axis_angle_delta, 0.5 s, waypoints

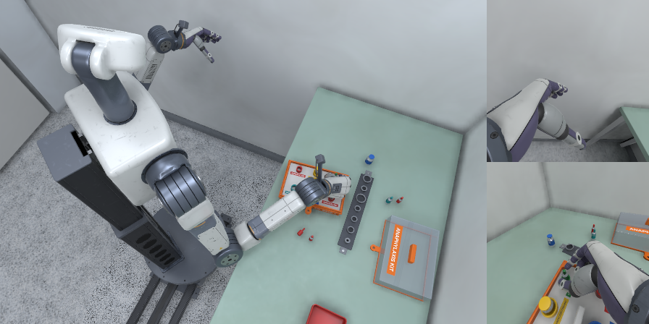R 575 -332 74, 45 46 -77, 72 -70 0, 11, tips 15 28 124, 15 65 125, 6 43 73, -10 41 64, -22 39 58. L 483 306 233, 53 -52 -67, -70 -71 0, 96, tips 15 12 123, 21 -106 124, 4 -106 125, -13 -107 122, -28 -104 102. Base. Camera 32 -570 1171, 25 39 -89, 82 -57 -2

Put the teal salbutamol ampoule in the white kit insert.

right position: 0.0 0.0 2.8; gripper: 1.1; thumb: -0.1 0.0 0.0; index: 0.0 0.0 0.0; middle: 0.0 0.0 0.1; ring: 0.0 -0.1 0.1; little: 0.0 0.0 0.2
left thumb: 0.0 -0.1 0.0; index: 0.0 0.0 0.0; middle: 0.0 0.0 0.0; ring: 0.0 0.0 0.0; little: 0.0 0.0 0.1
base: 0.0 0.0 0.0
